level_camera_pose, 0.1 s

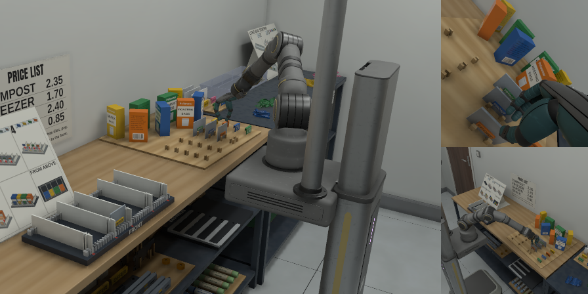R 50 661 2004, 0 100 0, -88 0 48, 17, tips 11 23 104, 18 52 105, 4 52 105. Base. Camera 757, 2 36 93, 100 -6 0
R513665751500600500412500548017t500500500i500500500m500500500 B500500500

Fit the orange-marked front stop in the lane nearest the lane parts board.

R512671751501600500412500548016i500501499m500501500
